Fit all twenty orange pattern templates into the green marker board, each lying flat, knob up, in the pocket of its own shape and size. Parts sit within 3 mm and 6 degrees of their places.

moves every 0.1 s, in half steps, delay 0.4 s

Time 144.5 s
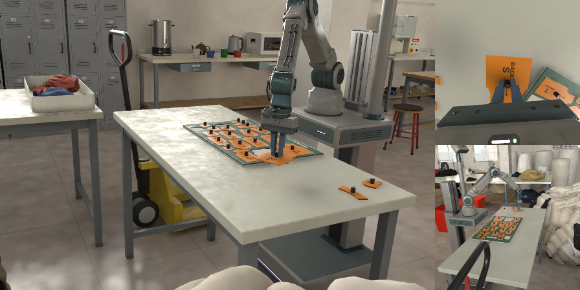C517 R552611584500600499410500543013e573497646

R496508604501422498500
R496514583500438500500
R497522560500454500500
R499528535500472500500
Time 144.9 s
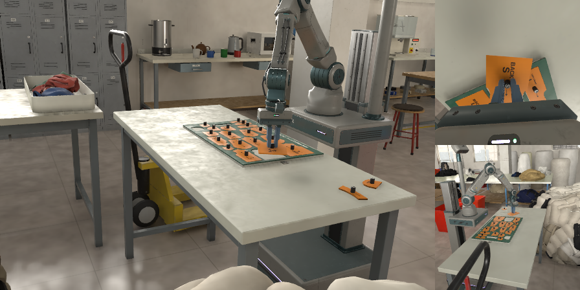C517 R551611608500600500402500482013e569488663

R500532519501486498500
R500528506
R500520500
R500510500
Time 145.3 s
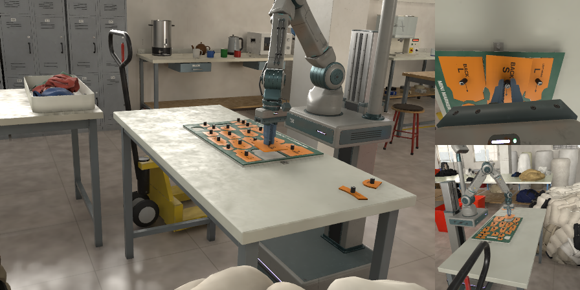C517 R550615624500600500418500443013e565485674

hold
hold
R500498500
hold
